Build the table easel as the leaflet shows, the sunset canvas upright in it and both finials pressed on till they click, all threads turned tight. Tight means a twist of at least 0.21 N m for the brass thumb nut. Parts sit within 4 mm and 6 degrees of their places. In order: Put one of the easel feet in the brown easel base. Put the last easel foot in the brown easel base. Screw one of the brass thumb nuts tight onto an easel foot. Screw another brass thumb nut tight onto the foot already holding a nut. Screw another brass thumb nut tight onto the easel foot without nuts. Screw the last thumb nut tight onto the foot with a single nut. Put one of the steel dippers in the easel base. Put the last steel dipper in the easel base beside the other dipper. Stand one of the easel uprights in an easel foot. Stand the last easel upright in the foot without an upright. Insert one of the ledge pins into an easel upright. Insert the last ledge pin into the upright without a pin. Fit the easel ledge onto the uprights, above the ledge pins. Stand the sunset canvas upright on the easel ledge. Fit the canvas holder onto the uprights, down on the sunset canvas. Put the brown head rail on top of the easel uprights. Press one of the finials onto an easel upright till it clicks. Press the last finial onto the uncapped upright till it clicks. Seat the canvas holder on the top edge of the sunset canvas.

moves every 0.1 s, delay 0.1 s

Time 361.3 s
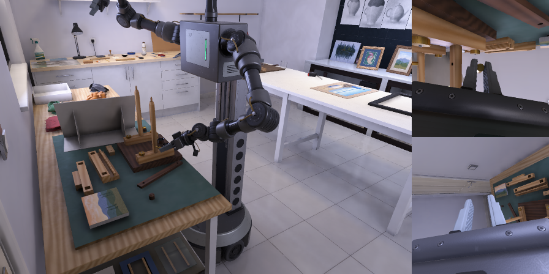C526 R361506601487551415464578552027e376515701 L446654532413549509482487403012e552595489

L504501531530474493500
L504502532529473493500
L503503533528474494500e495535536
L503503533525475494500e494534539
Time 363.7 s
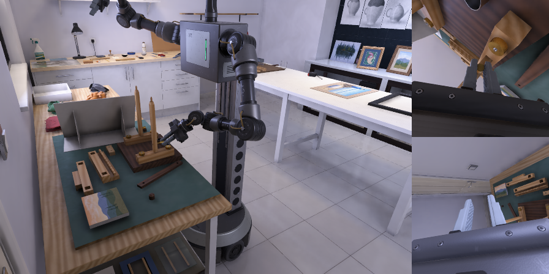C526 R361506601487551415464578552027e376515701 L443656552421562494545550426012e546617510

L495500496
L501500501
L504500502
hold
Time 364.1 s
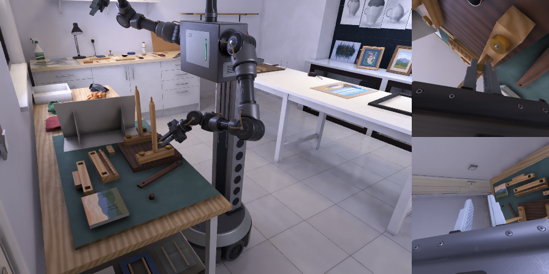C526 R361506601487551415464578552027e376515701 L443656552421562494545550426012e545616510

hold
hold
hold
hold
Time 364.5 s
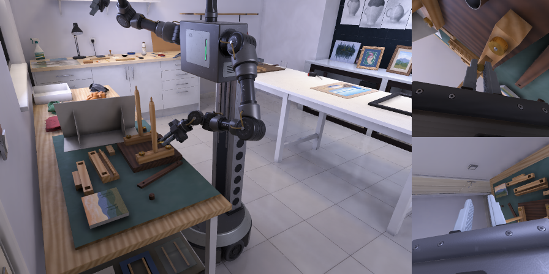C526 R361506602487551415464578552027e376515701 L443656552421562494545550426012e546616510

L500501499
L500501499
L499501499
L498501500
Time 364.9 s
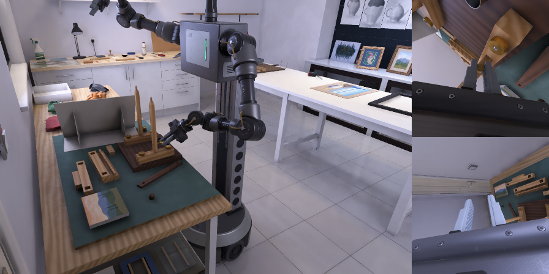C526 R361506602487551415464578552027e376515701 L443656552421561494544550426012e546616510

L497501500
L498500500
L498500500
L499499500
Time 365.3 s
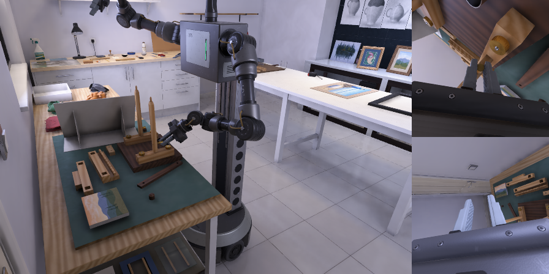C526 R361506602487551415464578552027e376515701 L443656552421561494545550426012e545616510

L499499499
hold
L499499498
L500500498
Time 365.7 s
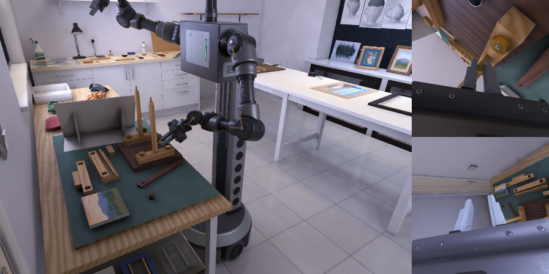C526 R361506601487551415464578552027e376515701 L442656552422562494545550426012e545616510

L500500498
L499501498
hold
L498501499
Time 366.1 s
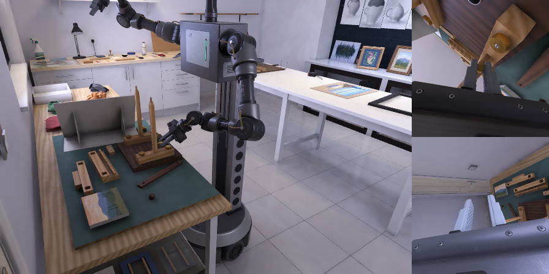C526 R361506602487551415464578552027e376515701 L442656551421561494544550426012e545616509

L498501500
hold
hold
L499500499
hold
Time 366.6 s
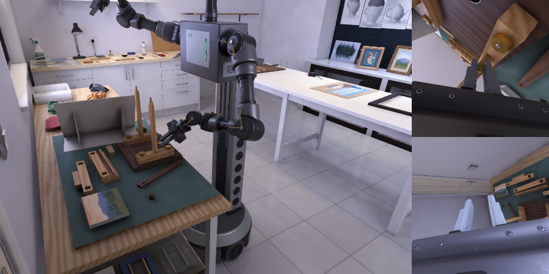C526 R361506602487551415464578552027e376515701 L441656551421561494544550426012e544616509

hold
hold
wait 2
L499500499
L498500499
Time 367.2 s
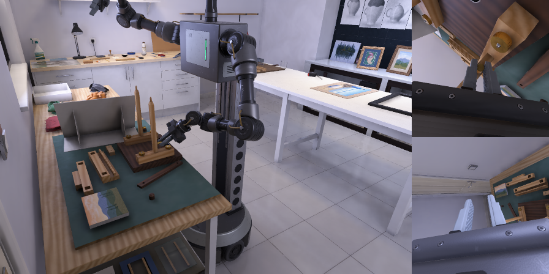C526 R361506602487551415464578552027e376515701 L441656551421562494545550426012e544616509

L496500498
L495500497
L495500497
hold
